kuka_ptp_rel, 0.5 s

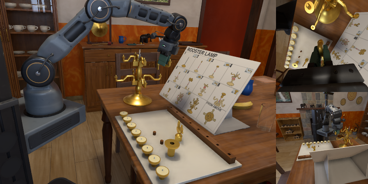R joints 43 39 63 12 88 -130, 471 -336 1025, 2 26 -96, 100 -9 0, 12. Torso joints 454. Base. Camera -406 -669 1211, 83 44 -35, 48 -88 4

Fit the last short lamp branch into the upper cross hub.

PTP_REL {A1 -8.45, A2 3.33, A3 -9.65, A4 -2.20, A5 8.51, A6 -10.29}
GRIP(0.4)
